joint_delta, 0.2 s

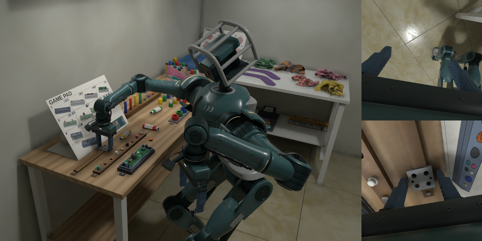R joints 86 51 -91 95 -93 86 3, 487 -266 22, 0 0 -100, 66 -75 0, 56. L joints 149 80 -122 105 -74 113 -155, 352 432 237, 0 0 -100, 0 -100 0, 110. Torso joints 254. Base. Camera 680 1098 838, -35 -82 -44, -93 37 5

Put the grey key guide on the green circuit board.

R500500500500500500500480 B500500500
